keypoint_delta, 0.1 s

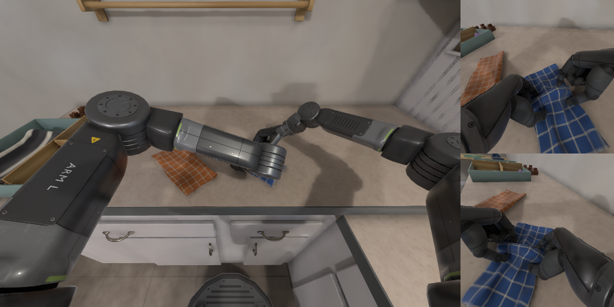R 115 421 438, -32 87 -37, -76 -1 65, 18, tips 17 24 124, 16 70 125, 6 43 73, -10 41 63, -22 39 59. L 71 422 382, 29 90 34, 77 0 -64, 18, tips 17 -24 124, 16 -69 124, 6 -43 73, -10 -40 65, -21 -39 58. Base. Head 0 42. Camera 436, 0 69 72, 100 0 0

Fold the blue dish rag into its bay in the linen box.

R500505500511501491492501507t496491500i498509500m500500501r500500502l500500500 L500504501510500490490500507t497509501i499491501m500500501r500500501l500500502 B500500500
